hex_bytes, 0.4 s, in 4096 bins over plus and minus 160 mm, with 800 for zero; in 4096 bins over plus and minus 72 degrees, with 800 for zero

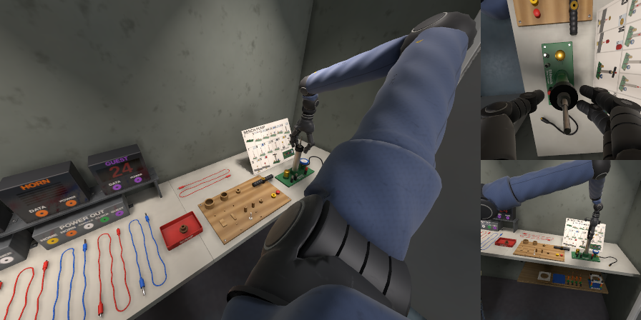R 357 500 892, 0 100 1, -47 -1 88, 61, tips 0 -42 176, 15 43 178, -15 41 178. Base. Head -57 33. Camera 700, 0 55 83, 100 0 0

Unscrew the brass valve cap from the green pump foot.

80181A7408028017D59A98008008008007DC800800800800800800800800800
